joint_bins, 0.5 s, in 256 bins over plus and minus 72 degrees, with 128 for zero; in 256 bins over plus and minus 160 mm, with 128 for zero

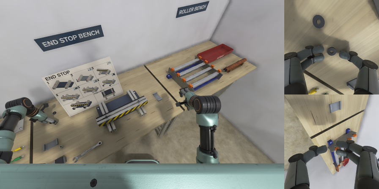R joints -7 3 134 1 -88 -16, 482 -247 1037, 64 -2 -77, 74 31 60, 20, tips 0 -19 130, 12 18 130, -12 18 131. L joints 9 50 59 51 -78 51, 403 630 855, 0 0 -100, -25 -97 0, 34, tips 0 26 130, 12 -25 131, -12 -25 130. Torso joints 820. Base. Head 0 54. Camera 125 2 1572, 58 0 -81, 0 -100 0

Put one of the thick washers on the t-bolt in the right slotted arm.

128 127 128 128 128 128 40 128 128 128 128 128 128 128 128 128 129 127 125 127 129 126 70 128 128 128 128 128 128 128 128 128 128 128 128 128 128 128
